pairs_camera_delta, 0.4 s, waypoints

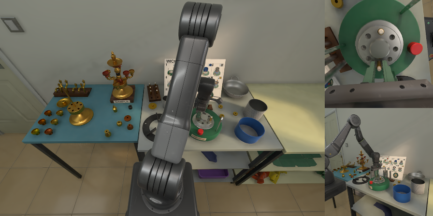R 219 39 895, 0 67 74, -24 72 -65, 17. Base. Head 0 48. Camera 1575, 0 -67 -75

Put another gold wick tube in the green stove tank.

position x=+0 y=-9 z=-10 rotation rx=+0.3 ry=-0.3 rz=-0.5 grip=+9 | base forward=+0 left=+0 turn_left=+0.0 | head pan=+0.0 tilt=-0.2
